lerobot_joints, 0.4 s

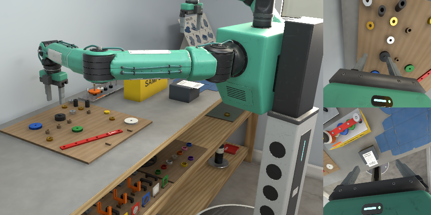R joints 120 34 -91 107 -62 98 -106, 488 -111 1184, 0 0 -100, 0 -100 0, 110. L joints 94 62 -98 72 93 -86 -66, 648 547 944, 0 -1 -100, -97 -24 0, 60. Torso joints 606. Base. Camera -630 1278 1496, 63 -68 -38, -72 -69 3
{"right_j1.pos": 119.8, "right_j2.pos": 34.3, "right_j3.pos": -91.2, "right_j4.pos": 106.8, "right_j5.pos": -61.8, "right_j6.pos": 97.6, "right_j7.pos": -105.8, "right_grip.pos": 100, "left_j1.pos": 93.7, "left_j2.pos": 61.8, "left_j3.pos": -97.5, "left_j4.pos": 72.1, "left_j5.pos": 93.4, "left_j6.pos": -86.0, "left_j7.pos": -65.9, "left_grip.pos": 54, "t1.pos": 606.4, "forward.pos": 0.0, "left.pos": 0.0, "turn_left.pos": 0.0}

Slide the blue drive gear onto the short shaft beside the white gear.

{"right_j1.pos": 119.8, "right_j2.pos": 34.4, "right_j3.pos": -91.2, "right_j4.pos": 106.8, "right_j5.pos": -61.9, "right_j6.pos": 97.6, "right_j7.pos": -105.9, "right_grip.pos": 100, "left_j1.pos": 92.2, "left_j2.pos": 67.3, "left_j3.pos": -97.7, "left_j4.pos": 65.1, "left_j5.pos": 93.5, "left_j6.pos": -85.0, "left_j7.pos": -78.5, "left_grip.pos": 54, "t1.pos": 606.8, "forward.pos": 0.1, "left.pos": 0.0, "turn_left.pos": 0.0}
